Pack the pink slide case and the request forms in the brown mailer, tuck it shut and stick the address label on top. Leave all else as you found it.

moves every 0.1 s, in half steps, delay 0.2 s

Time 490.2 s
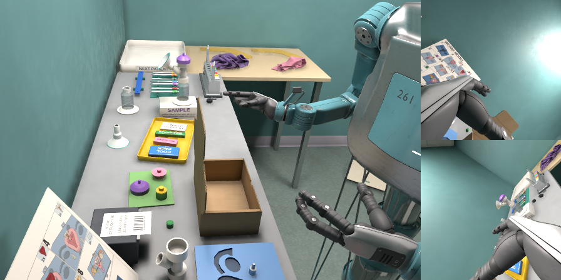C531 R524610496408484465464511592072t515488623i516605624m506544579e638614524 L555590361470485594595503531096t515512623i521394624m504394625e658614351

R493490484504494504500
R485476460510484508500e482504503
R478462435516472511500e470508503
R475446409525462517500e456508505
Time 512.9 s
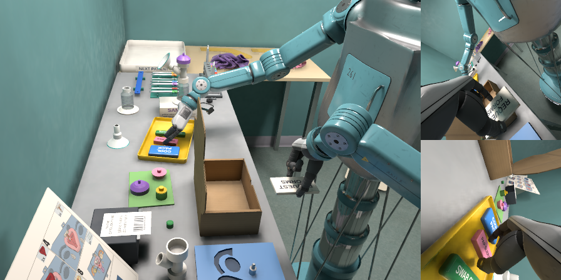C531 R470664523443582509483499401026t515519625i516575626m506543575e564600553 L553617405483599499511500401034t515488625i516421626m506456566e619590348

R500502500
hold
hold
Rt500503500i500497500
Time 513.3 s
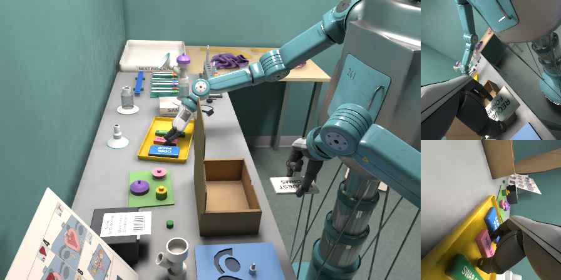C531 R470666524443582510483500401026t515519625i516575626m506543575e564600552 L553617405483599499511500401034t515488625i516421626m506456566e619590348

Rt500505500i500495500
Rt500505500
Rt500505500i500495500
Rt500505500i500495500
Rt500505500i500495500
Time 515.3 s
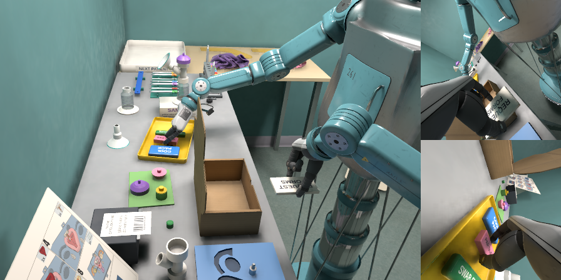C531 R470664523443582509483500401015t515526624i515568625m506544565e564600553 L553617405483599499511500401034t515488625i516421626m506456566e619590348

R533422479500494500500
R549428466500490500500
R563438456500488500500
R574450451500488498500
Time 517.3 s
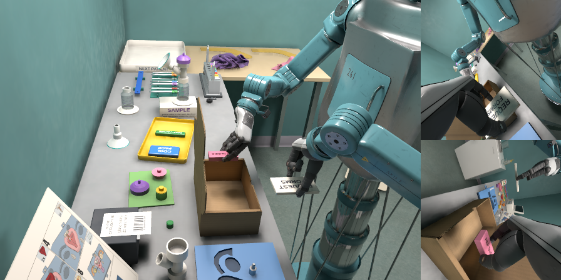C531 R517638458443582495509500400015t515526624i515568625m506545564e576612544 L553617405483599498511500401034t515488625i516421626m506456566e619590348

R491514406
R494512428
R496508454
R499504478
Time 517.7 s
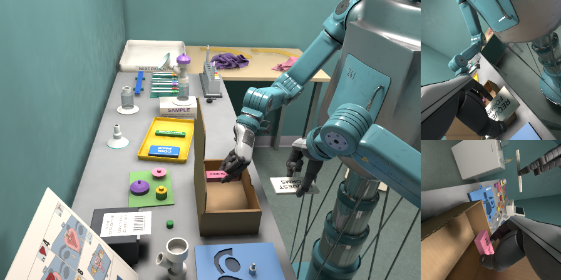C531 R516640437443582494510499400015t515526624i515568625m506545564e572612525 L553617405483599498511500401034t515488625i516421626m506456566e619590348

R500502494
hold
hold
hold
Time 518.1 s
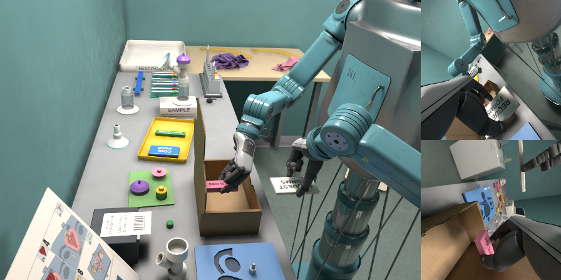C531 R515641430443582494510499400015t515526624i515568625m506545564e571611519 L553617405483599499511500401034t515488625i516421626m506456566e619590348

hold
R500500502
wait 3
R500510500
R498524500
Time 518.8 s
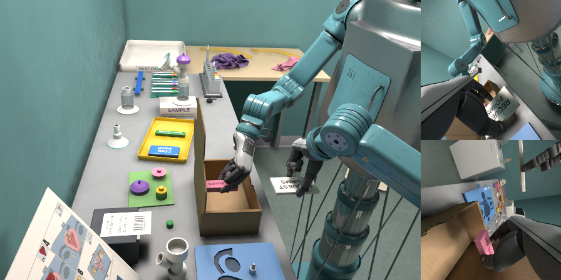C531 R515641431443582494510499400015t515526624i515568625m506545564e571611519 L553617405483599499511500401034t515488625i516421626m506456566e619590348

R498542498
R498556498
R498564500
R500566500
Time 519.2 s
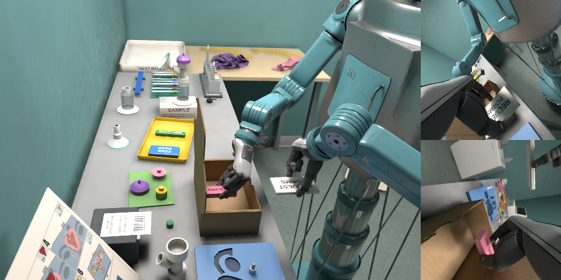C531 R515648430443582494510499400015t515526624i515568625m506545564e572611519 L553617405483599499511500401034t515488625i516421626m506456566e619590348

R500560500
R500552500
R500538500
R502526500
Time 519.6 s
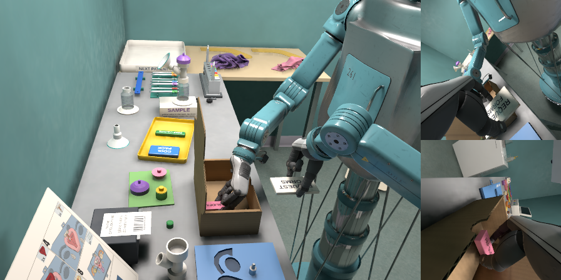C531 R515661430443582494510499400015t515526624i515568625m506545564e574613518 L553617405483599499511500401034t515488625i516421626m506456566e619590348

R500516500
R500508500
R500504500
hold
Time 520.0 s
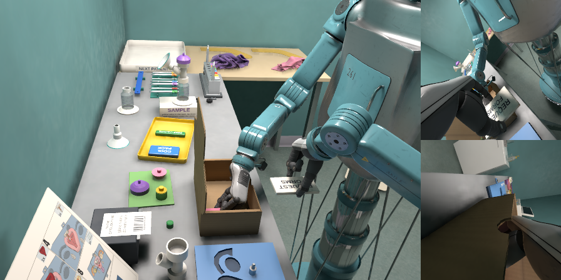C531 R515666430443582494510499400015t515526624i515568625m506545564e575613517 L553617405483599499511500401034t515488625i516421626m506456566e619590348

Rt502510498m500500499
hold
Rt502508498i501492498
Rt500503500i500497500
Rt500499500i500501500m500500501
Rt500499500i500501500
Rt500498500i500502500
Rt500498500i500502500
Rt500493500i500505500m500500502
Rt501492500m500499505
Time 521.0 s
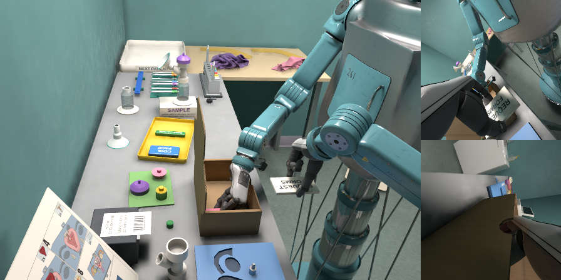C531 R515667430443582494510499400019t514524625i515571626m506545564e575613517 L553617405483599499511500401034t515488625i516421626m506456566e619591348

Rm500500506
Rt501496500m500500506
Rt501497500m500500505
Rm500499504
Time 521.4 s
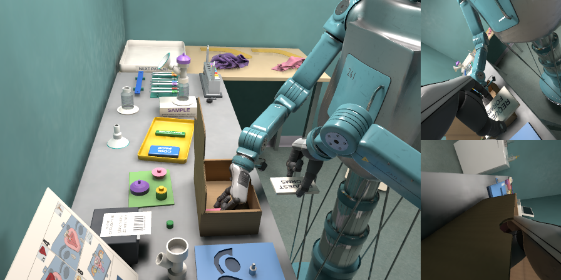C531 R515667430443582494510499400027t514517624i515575626m506544569e575613517 L553617405483599499511500401034t515488625i516421626m506456566e619590348

R500498500t501499500
R500492500t501500500
R500484500t500502500
R502468500t500503500
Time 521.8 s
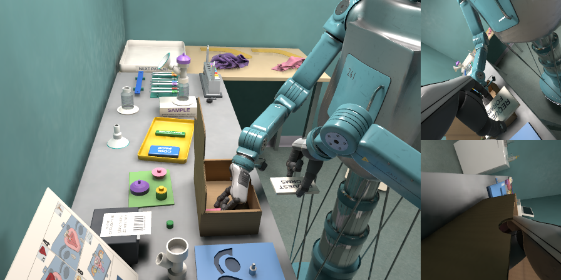C531 R515666430443582494510499400029t515515624i515575626m506543574e575613517 L553617405483599499511500401034t515488625i516421626m506456566e619590348

R504450500
R508430502
R512416504502500500500
R510414514504498498500e490494514 L498500502
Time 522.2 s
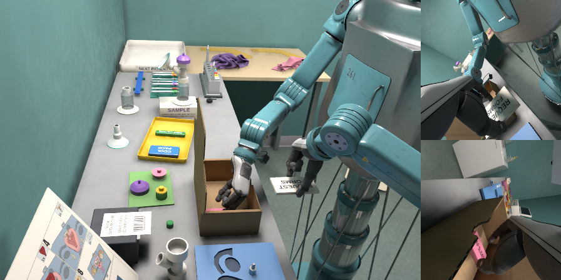C531 R516658430443582493510499401027t515518624i515575626m506543574e575613518 L553617405483599499511500401034t515488625i516421626m506456566e619591348

R505420528504492494500 L494502506
R492430548506486490500 L483510523
R482438565510482486500 L469518541
R476442575511480484500 L454526560
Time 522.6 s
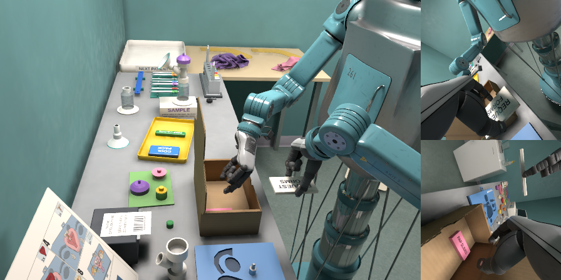C531 R517640435446584493514501401026t515518624i515575626m506543574e572611522 L552618406483599499511500401034t515488625i516421626m506456566e618591348

R477444577511478484500 L446532570
R477442577511476484500 L442534576
R477444579511476482500 L442534576
R475444579511478482500 L440534576500500502500
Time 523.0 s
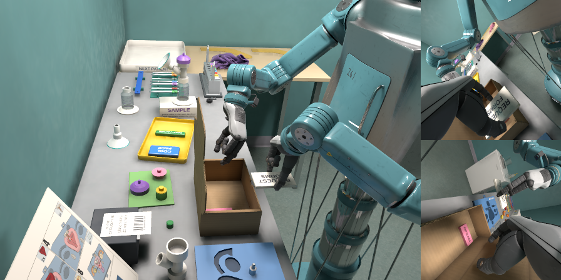C531 R513628450456589493529506404026t515518624i515575626m506543574e562604532 L543624419484599499511500401034t515488625i516421626m506456566e608597357

R473446577511478482500 L440532576
R467448577511478482500 L442532576
R460450575511478482500 L444534576
R456454573511480484500 L446540572
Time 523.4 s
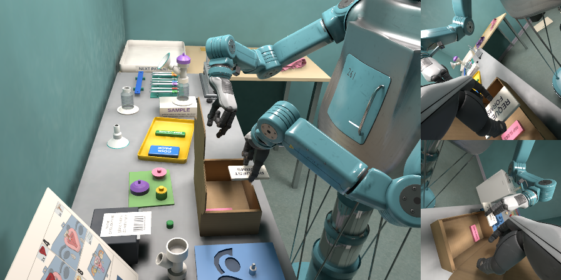C531 R509617466469595494545509411026t515518624i515575626m506543574e553593539 L530631435483599498511500401034t515488625i516421626m506456566e595601371

R456462565510480486500 L450540566
R464472549508484490500 L462532549
R475482533506490492500 L475522531
R488492514 L486512514
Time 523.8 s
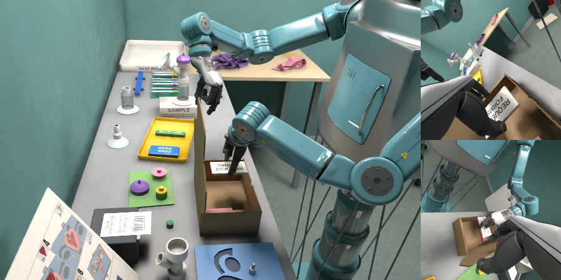C531 R500608481480598496559509420026t515518624i515575626m506543574e546581540 L519639450484599498510500401034t515488625i516421626m506456566e585601386

R496498504
R500500500 L500500500500502502500
hold
hold
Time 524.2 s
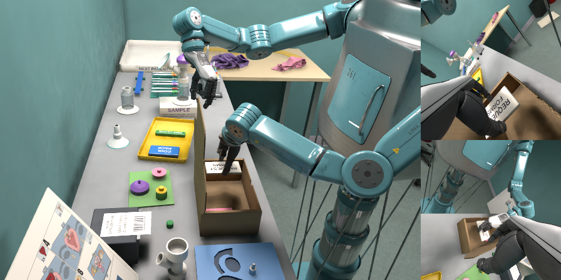C531 R498606484483599498562509422026t515518624i515575626m506543574e544576538 L516641453483599498511500401034t515488625i516421626m506456566e583601391

L500510500
L500524500
L498542500
L496556500
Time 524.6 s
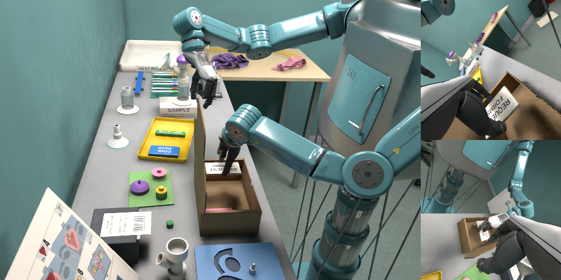C531 R498606484483599498562509422026t515518624i515575626m506543574e544576539 L516643453482598498510500400034t515488625i516421626m506456566e583601391

L498564500
L500566500
L500560500
L500550500
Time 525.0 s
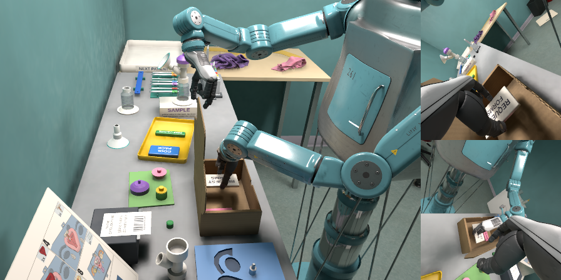C531 R498606484483599498562509422026t515518624i515575626m506543574e544576539 L516655453483598499510500400034t515488625i516421626m506456566e585603393

L500538498
L500526500
L500516500
L500510500
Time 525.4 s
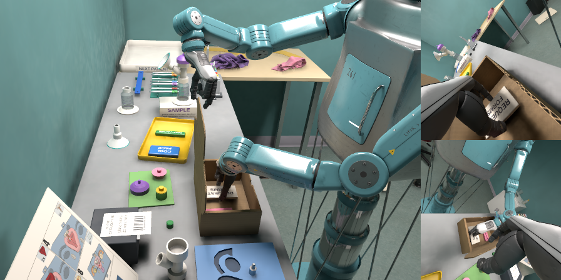C531 R498606484483599498562509422026t515518624i515575626m506543574e544576539 L516665453482598499510500400034t515488625i516421626m506456566e586605397

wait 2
Ri500499500 Lt501495500i500505500
Rt500501500 Lt500498500i500502500
Lt500501500i500499500
Lt500501500i500498500
Lt500502500i500498500
Lt500502500i500497500
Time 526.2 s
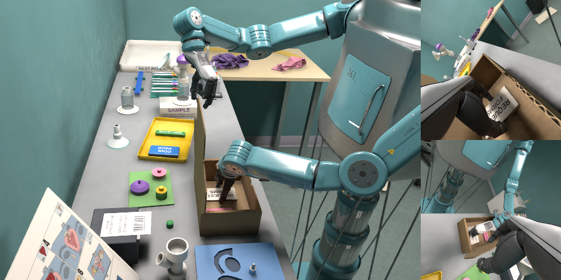C531 R498606484483599498562509422025t516519624i515575626m506543574e544576539 L516666453482598499510500400036t515489625i515420626m506456566e586605398

Lt500504500i500495500
Li500495500
Lt500501500i500495500
Li501497500
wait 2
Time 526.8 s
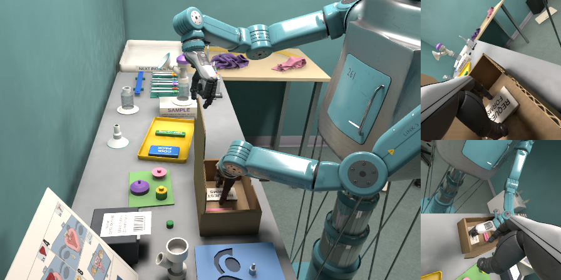C531 R498606484483599498562509422025t516519624i515575626m506543574e544576539 L516666453482598499510500401042t515493625i515415626m506456566e586605398

hold
L500494500
R498500500 L502484500
R496500500 L500464500m500500503
R496502498 L502446500i499500500m500500505
R496502498 L502424500t500499500m500500506
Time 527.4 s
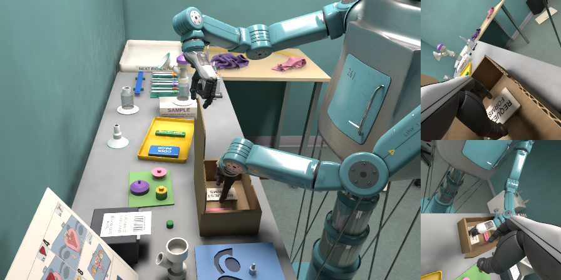C531 R498606484483599498562509422025t516519624i515575626m506543574e544576539 L516664453482598499510500401042t515492625i516414626m506456566e586605397

R496502498 L504412496i499501500m500500505
R496504498 L501412484500504498500
R498504496 L501418466498510498500m500500502
R498504496 L498430444498516498500
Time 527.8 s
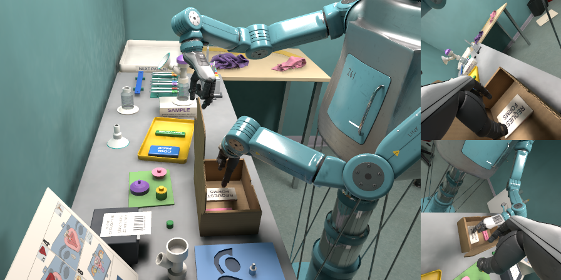C531 R497607484483599498562509422025t516519624i515575626m506543574e543576538 L517648452482598498510500400041t515492625i515414626m506457573e585603392

R498504496 L498438426496522498500
R498504498 L497442418496524500500
R496504498 L497444418496524500500
R496504498 L495444418496524498500
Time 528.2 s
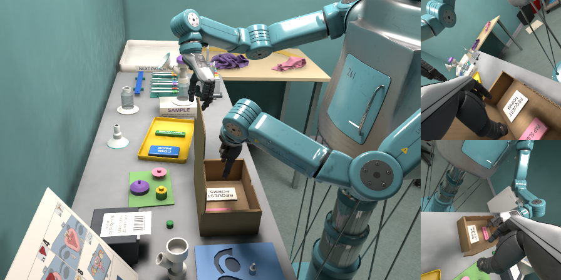C531 R496608483483599498562509422025t516519624i515575626m506543574e543576537 L516633439482598498497498400041t515492625i515415626m506457574e582597384

R498504496 L491444418494526498500
R498504496 L485446416494526498500
R496504498 L481448417494524498500
R496504498 L475448419494524498500
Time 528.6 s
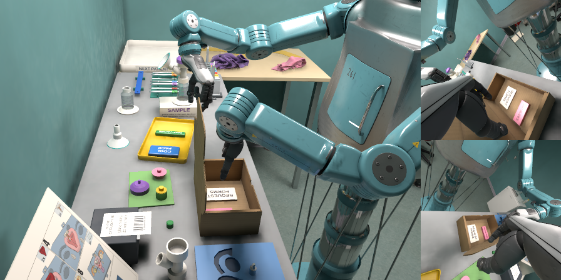C531 R496608483483599498562509422025t516519624i515575626m506543574e543576536 L515621422482598499478495403041t515492625i515415626m506457574e579589376

R496504498 L467452421496524498500
R498504498 L462464431496522498500
R498502498 L460480447496518500500
R498502498 L465496471496510500500
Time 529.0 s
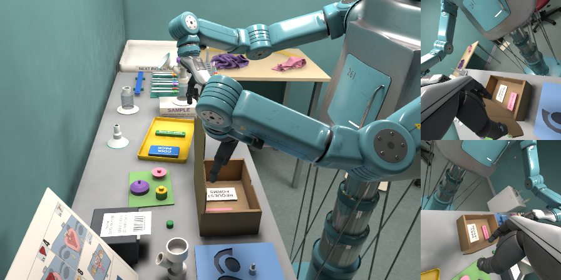C531 R495609482483599498562509422025t516519624i515575626m506543574e543576535 L509610405483599499462493408041t515492625i515415626m506457574e573576374

L476506491496504500500
L488508498
R500500500 L496504500
L500500500500500500500
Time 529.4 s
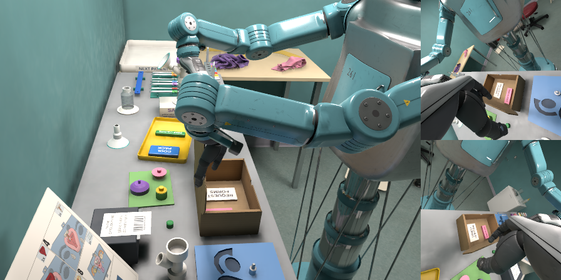C531 R495610482483599498562509422025t516519624i515575626m506543574e543575535 L503610399483599499455491411041t515492625i515415626m506457574e566566380

L500500500
hold
Lt500499500i500501500
Lt500493500i500507500
Lt500490500i500510500
Lt500500499i500500499
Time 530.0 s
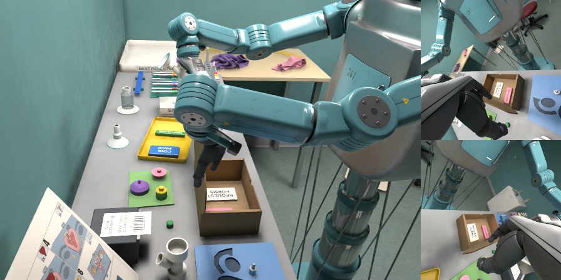C531 R495610482483599498562509422025t516519624i515575626m506543574e543575535 L503610399483599498455491411040t515491625i515416626m506457574e566565381

Lt500495499i500505499m500500499
Lt499500500i500503500m500500501
Lt500496500i500505500
Lt500499500i500501500m500500501
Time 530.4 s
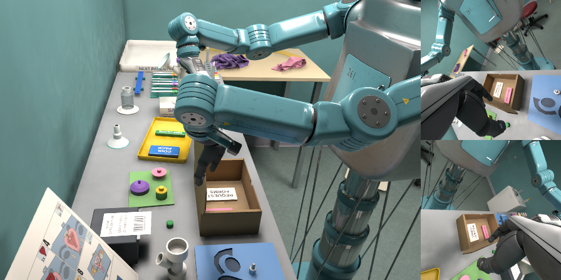C531 R495610482483599498562509422025t516519624i515575626m506543574e543575535 L503610399483599498455491411030t515484624i515423625m506457574e566565381

Lt501494500i501505500m500500498
Lt500501500i500499500m500500499
L500500502t500496500i500504500m500500499
R502506492 L500504508t499500500i500499500m500500501
R503512484 L499512516t500499500i500499500
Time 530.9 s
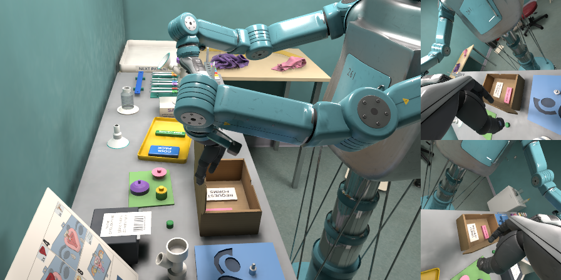C531 R495610482483599498562509422025t516519624i515575626m506543574e543575535 L503610399483599498455491411024t515481624i516427625m506457573e566565381

R503524476 L499524522
R503534476 L501534522
R503542484 L501542516500498500500
R502544494500504500500 L500544508500494500500
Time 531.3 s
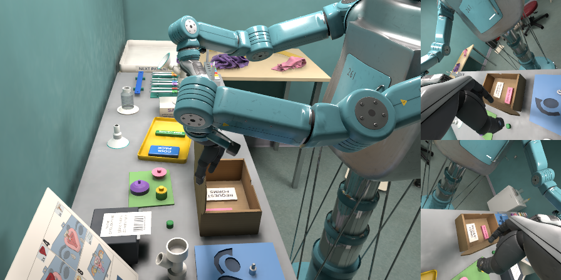C531 R495613478483599498562509422025t516519624i515575626m506543574e543577532 L503613403483599498455491411024t515480624i515426625m506457574e566568383

R500534498498514500500 L498534502502486502500
R500520500496524500500 L500520500504478502500
R502506500494532500500 L502508500506470502500
R504502500494536500500 L504502500506464500500
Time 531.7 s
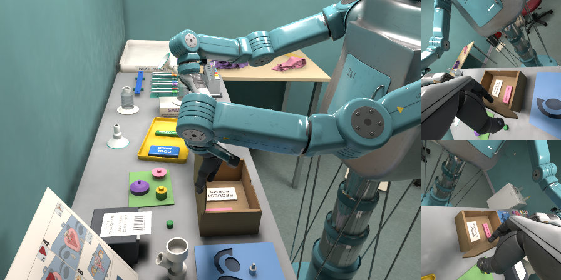C531 R495621477483599499558509419025t516519624i515575626m506543574e545580532 L503621405483599498460491409024t515480624i515426625m506457574e567572383

R506502500496538500500m500501501 L506500500504462500500
R508502500498538500500 L508502502502462500500
R510502500500538500500 L510502504500462500500t501501500
R512502498500538500500 L510502504500462500500
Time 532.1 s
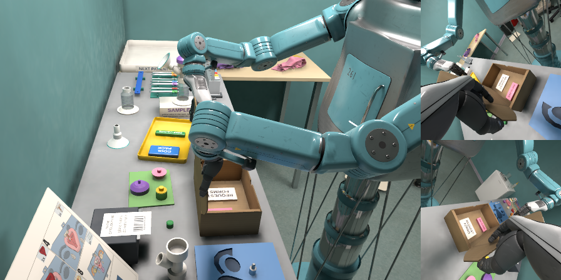C531 R496621477482598499536506407025t514519624i515575626m506543574e549586538 L503621405483599497483494402024t514480624i515426625m506457574e573579376

R512502498500538498500t502501500 L510502504502462500500t503500500
R512502498500538498500 L510502506502462500500
R512502496500538500500t503501500 L510502506500460500500
R510502496500538500500t504500500m500499500 L510502506500460500500t505500501e527516479
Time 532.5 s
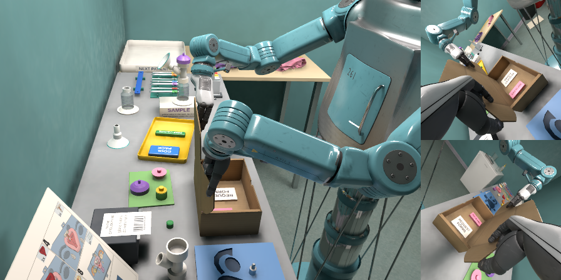C531 R499621476483598504510506401025t513519624i515575626m506544575e553591542 L506621406484598493510494401025t513481624i515426625m506457574e580585371

R510502494500538500500 L508502506500460500500
R510504494500540498500t504500500m500499499 L508502506500462500500
R510504494500540498500t504500500 L506504508502462500500
R508504494500538498500t504500500 L506504508502460500500t504500500
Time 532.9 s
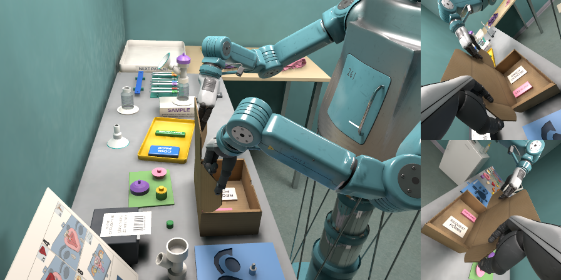C531 R501621475484598508482505402025t514520624i515575626m506544575e556595544 L508621407486598489537494407025t514481625i515426625m506456574e586589367

R508504492500538500500t504500500 L506504508500460498500
R506504492500540500500 L504504508500460498500t504500500
R506504492500540498500t504499501 L502504510500460498500
R506504492502540498500 L502504508500460498500
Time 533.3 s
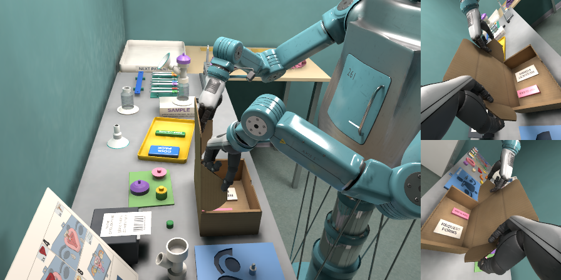C531 R503621474487598512456505410024t514520624i515575626m506544575e558598543 L510621409490598486561495421025t515481625i515426625m506456575e589592367

R506504492502538498500m500499499 L502504508500462498500
R504506492500536498500t504500500 L502504506500464500500
R502506494500528498500 L500504504500470500500
R502506498502520498500 L500504500500478498500
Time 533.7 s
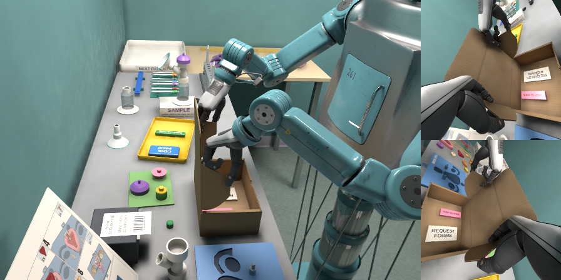C531 R505621471491598515433505426025t515519625i515575626m506544574e559600538 L511621412494598484580495440025t515481625i515426625m506456575e590595369

L500504498t504500499m501500499
hold
R500506504500502498500
Lt503500500
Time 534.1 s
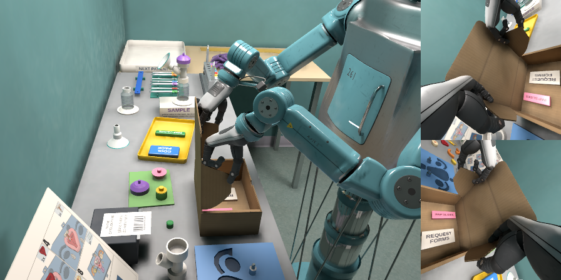C531 R505621470493598516424505436025t516519625i515575626m506543574e560601535 L511621413496598483588495452025t516481624i515426625m506456575e589596371

Rt501503500i500497500m501500500 Lt501498500i500502500m500501500
R500506502500496498500t500506500i500494500 L500504494500502498500t500496500i500504500
R502506502500490498500 L500504496500510498500t499496500i499504500
R504504498500480500500t500506500i500494500 L502504502502520498500t500496500i500504500
R504504496498470500500t500506500i500494500 L504504506502528500500t500496500i500505500
